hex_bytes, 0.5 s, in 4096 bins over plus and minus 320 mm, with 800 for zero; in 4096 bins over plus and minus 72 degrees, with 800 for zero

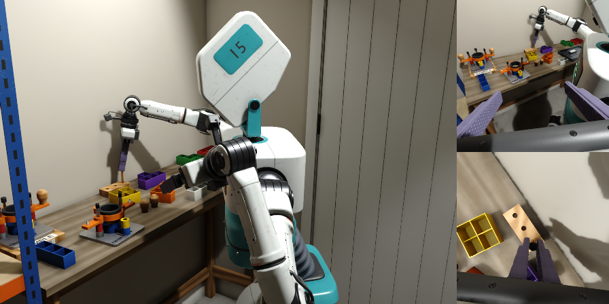R -421 580 1756, -20 98 -5, -24 0 97, 14. L -85 367 1029, -38 46 80, 85 -16 50, 128. Base. Camera 1515, 0 28 96, 100 0 0

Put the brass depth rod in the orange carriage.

84C802699800800800FFF800800800800800800000800800800
